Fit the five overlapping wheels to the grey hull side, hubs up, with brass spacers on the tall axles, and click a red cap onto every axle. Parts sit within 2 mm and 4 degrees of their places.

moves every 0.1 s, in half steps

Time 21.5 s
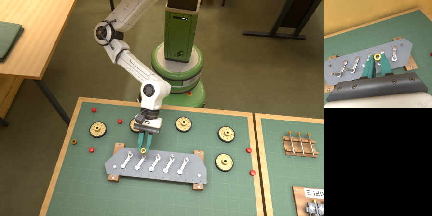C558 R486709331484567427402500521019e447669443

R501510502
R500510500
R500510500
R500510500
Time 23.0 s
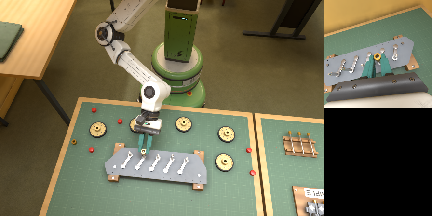C558 R486712331484567427402500521019e448670443

R498504501
R497502504
R499502503
R501502502
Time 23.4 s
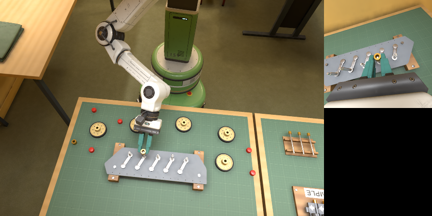C558 R486712331484567427402500521019e448670444

R500506500
R500512500
R500516500
R500512500
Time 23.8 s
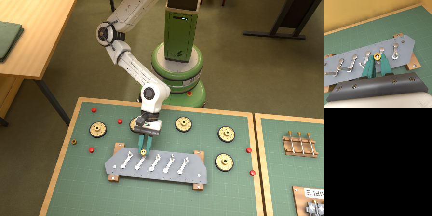C558 R486714331484567427402500521019e448671444

R500510500
R500510500
R500510500
R500510500
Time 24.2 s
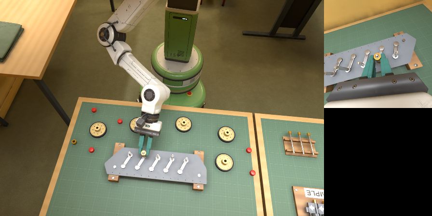C558 R486717331484567427402500521019e449672444

R500510500
R500510500
R500512500
R500510500
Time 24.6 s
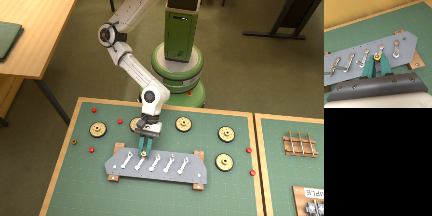C558 R486719331484567427402500521019e450673444

R500510500
R500510500
R500510500
R500510500
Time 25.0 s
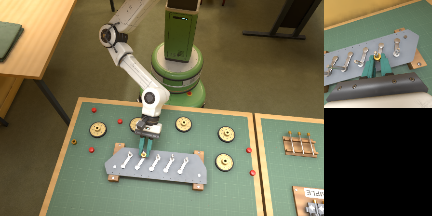C558 R486722331484567427402500521019e451673445

R500508500
hold
hold
hold
R500500500500500500520
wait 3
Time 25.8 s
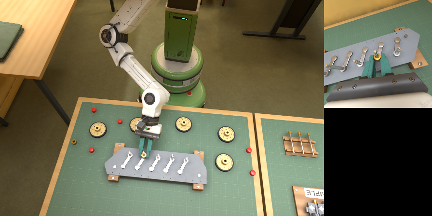C558 R486722331484567427402500521019e451674445

hold
hold
hold
hold
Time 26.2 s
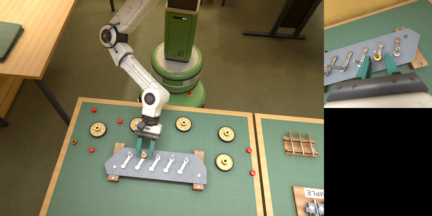C558 R486722331484567427402500521039e451674445

hold
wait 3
R502478517
R499458534502504499500
R466452544504512498500
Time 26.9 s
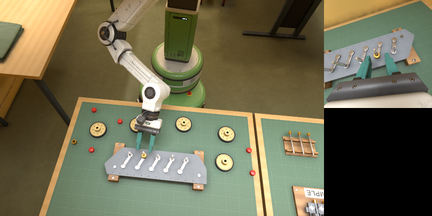C558 R485717336483567428403500523039e449672447

R429456542504518498500
R401468534505520497500
R392484525505520497500e486490547
R386496517505520497500e503506546
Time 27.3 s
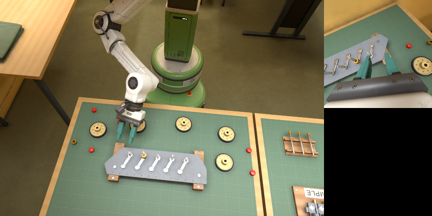C558 R464711342474570434407501537039e444668457

R385500515505520497500e499498534
R386504512505520497500e487486520
R385508511504522500500e496496515
R385512511504522500500e507508510
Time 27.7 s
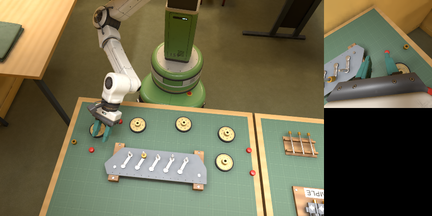C558 R439713345465573441414501551039e443667462

R386514510505520497500e501502502
R390522508505520497500e492492493
R394526506504520498500e490488485
R413534505504518498500e496494482
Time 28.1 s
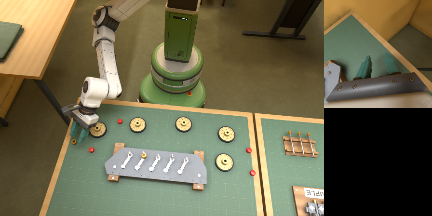C558 R415718347459576449423501564039e442666461

R436538505504514498500e502502481
R467532501502508499500
R489524501
R501514502
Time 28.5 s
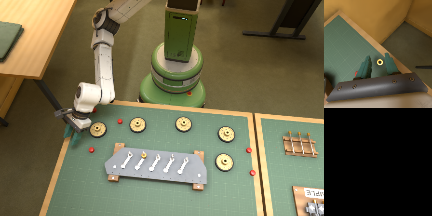C558 R409724347457577453426500567039e443667458

R503508501
hold
hold
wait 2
R497516499
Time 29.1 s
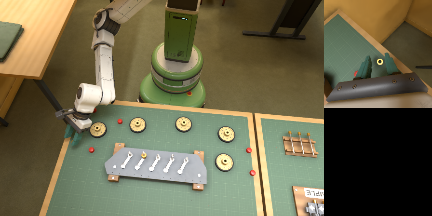C558 R409725347457577452426500567039e443667458

R495532498
R495532498
R498522501
R501512502
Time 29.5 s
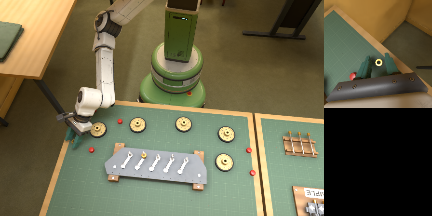C558 R408731347457577452426500567039e444669457

hold
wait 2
R500498500500500500461
hold
hold
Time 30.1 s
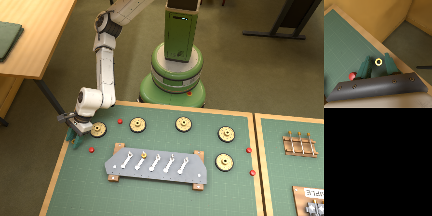C558 R408732347457577452426500567035e445669457

hold
hold
hold
hold
hold
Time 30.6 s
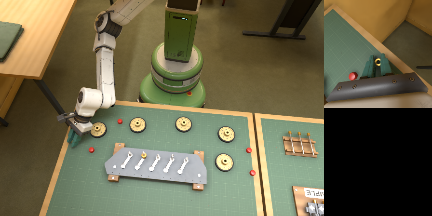C558 R408732347457577452426500567019e445669457

R502488499
R504466500501498502500
R525450496500494500500
R561448488500486500500e491492509
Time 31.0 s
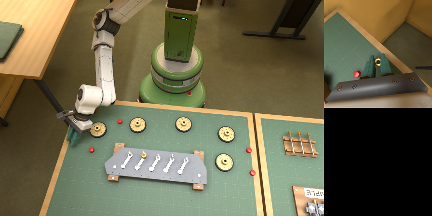C558 R410725346458577452425500566018e443667458

R587454481500482500500e497498504
R597462479500480500500e499498498
R597466479500480500500e500498491
R599470480500480500500e502500486
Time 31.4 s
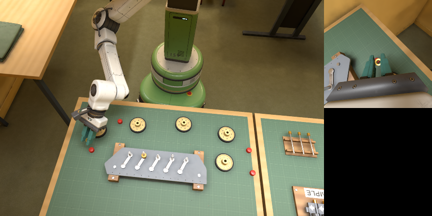C558 R430717342465577446416500554018e442667458

R601472479500480500500e502500481
R601474479500480500500e502500477
R601476479500480500500e504500471
R601476479500480500500e504500467
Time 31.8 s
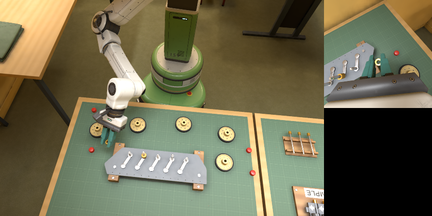C558 R452711338473576442409499541018e443667453

R601476479499480498500e506502463
R602478480500480500500e509502460
R602480480500480500500e512502456
R604482480500478500500e514502453
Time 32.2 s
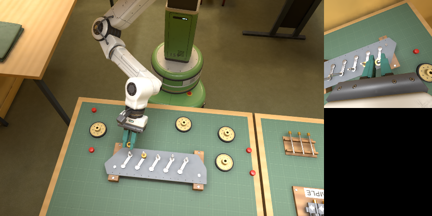C558 R474707333482576438404500527018e445667444

R604482480500480500500e517502449
R604484480499480498500e520500445
R602488480499480498500e524500445
R602490480500480500500e528502444
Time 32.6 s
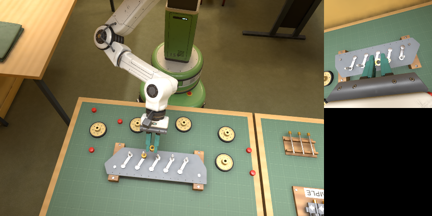C558 R496703329492576436401500512018e449667432

R594500482500482500500e530504449
R578512486500484500500e528506462
R549518491500488500500e521506479
R521518496
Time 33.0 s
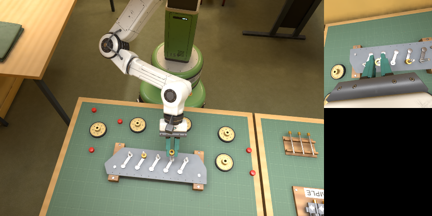C558 R513705325499577436400499501018e455668424

R504514500
hold
hold
hold
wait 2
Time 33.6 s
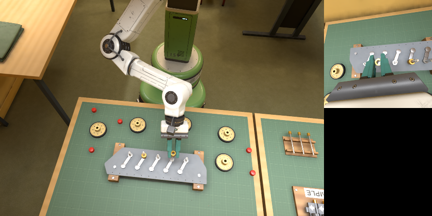C558 R514707325500577436400500500018e456669424

R497502499
R497506499
R500508500
R500508500
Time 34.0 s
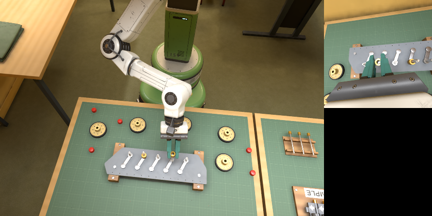C558 R513708325500577436400500500018e456669424

R500510500
R500512500
R501510502
R501510502
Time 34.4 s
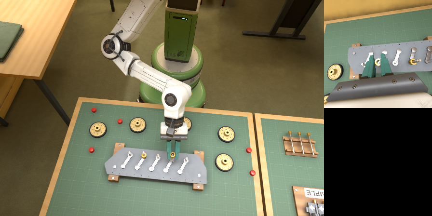C558 R513710325500576435400500500018e456670425

R501514502
R500500500500500500500
hold
hold
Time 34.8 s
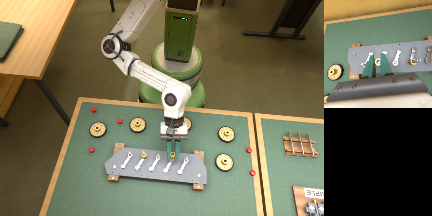C558 R513710325500576435400500500018e456670425

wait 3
R501500502502500499500
R501502502
hold
R500502500
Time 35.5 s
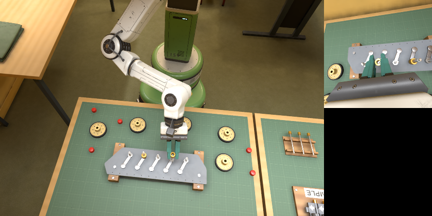C558 R513710325500577436400500500018e456670425

R501502502
R501504502
R500504500
R500506500
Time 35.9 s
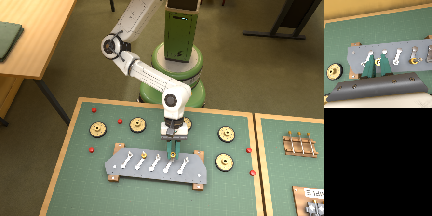C558 R513711325500577436400500500018e456670425

R500508500
R498510501
R498510501
R500510500
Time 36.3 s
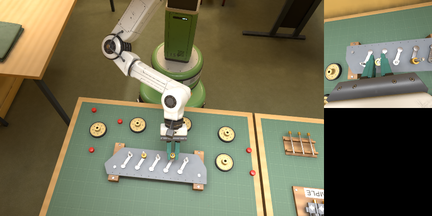C558 R513713325500577436400500500018e456671426

R500510500
R500510500
R501510502
R501510502
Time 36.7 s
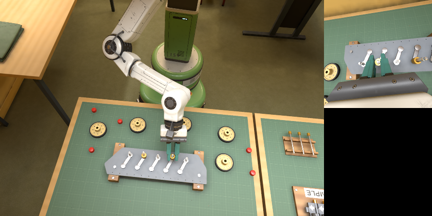C558 R513716325500577436400500500018e457672426

R500510500
R500510500
R500510500
R500510500
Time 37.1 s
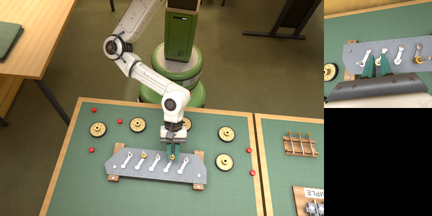C558 R513718325500577436400500500018e458672427

R500510500
R501510502
R501510502
R500506500
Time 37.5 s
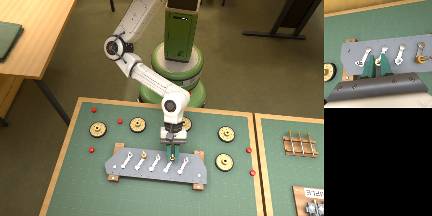C558 R513721325500577436400500500018e458673427

R500502500
hold
hold
R500502500500500500521
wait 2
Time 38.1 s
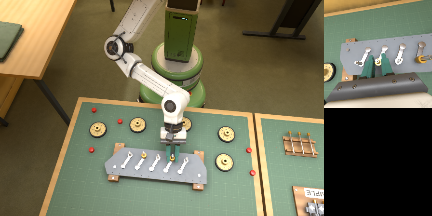C558 R513721325500577436400500500026e458673427

R500500500
hold
hold
R499490507
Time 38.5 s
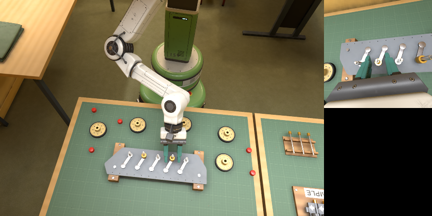C558 R513721326500577436400500500039e458673427

R500472522500498500500
R509454536500494500500e481492516
R526440547501488502500e481488512
R551442544501484502500
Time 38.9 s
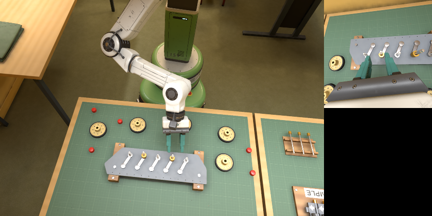C558 R517710334504577436400500494039e455671430

R579460528500484500500
R597484507502484499500
R606504492502482499500
R604516484500482500500
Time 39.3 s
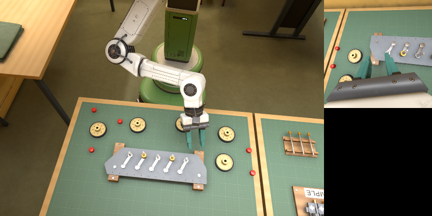C558 R538708335512577437402500481039e460671421

R601524479500482500500e559510448
R599528475500482500500e563510451
R597532474500482500500
R588534474499484498500
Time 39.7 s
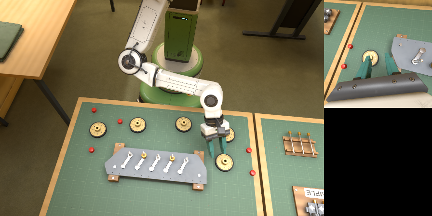C558 R559715329520577440405500468039e474673409

R571534476499486498500
R547532483500490500500
R522526491
R505518497
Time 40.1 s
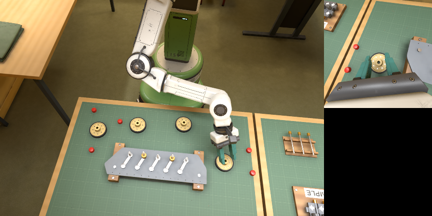C558 R568721326523577441407500463039e482672404

R498512501
R498506501
hold
hold
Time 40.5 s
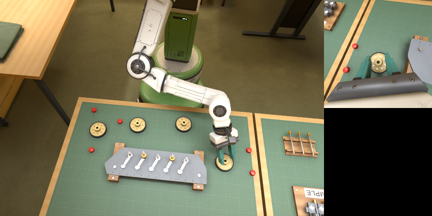C558 R568722326523577441407500463039e482673404

R502516499
R506532499e514516511
R506532499
R503522501
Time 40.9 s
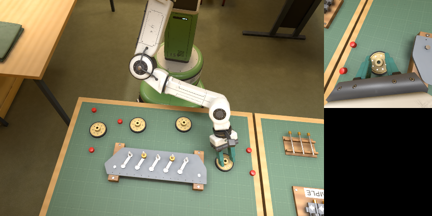C558 R569728326523577441407500463039e484675406

hold
hold
R500500500
hold
R500500500500500500461
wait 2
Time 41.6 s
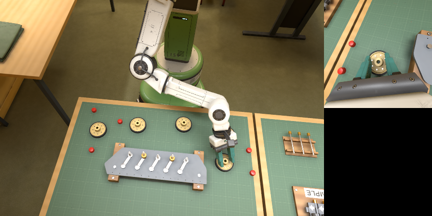C558 R569729326523577441407500463039e484676406

hold
hold
hold
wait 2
R500496500
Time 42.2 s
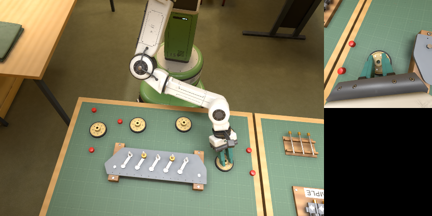C558 R569729326523577441407500463023e484676406

R500478500
R494454501500502500500
R470440499500508500500
R447434497500512500500
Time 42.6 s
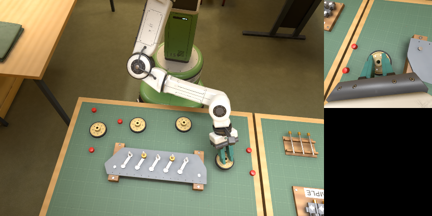C558 R566721326522577440406500465023e481673405

R428438495500516500500e455490518
R420446495500516500500
R416454497500516500500
R413458496500516500500
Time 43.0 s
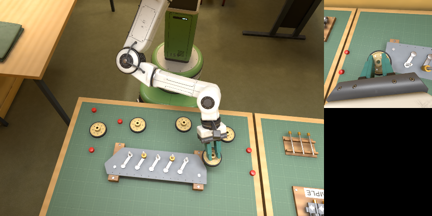C558 R550709325515577438403500476023e471670409

R411466495500516500500e454490529
R411474495500514500500e458494532
R425496497500514500500
R445514498500512500500
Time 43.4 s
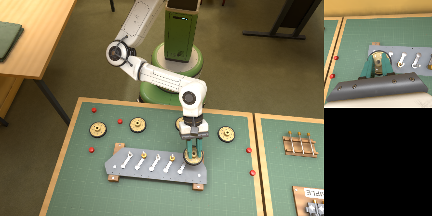C558 R531704324508577437401500487023e462669416

R473520500
R491518500
hold
R500502500
